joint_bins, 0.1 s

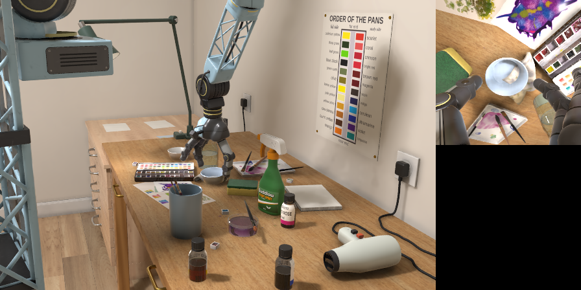R joints 26 73 37 117 75 -30 169, 590 93 60, 7 8 -99, -22 97 7, 94, tips 0 -61 176, 30 114 165, 0 57 178, -30 114 166. Torso joints 699. Base. Camera -241 -1180 566, 53 80 -27, 83 -55 1

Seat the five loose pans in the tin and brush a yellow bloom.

128 126 129 129 131 128 126 157 128 128 128 128 130 126 128 128 128 128 130 127 128 128 128 128
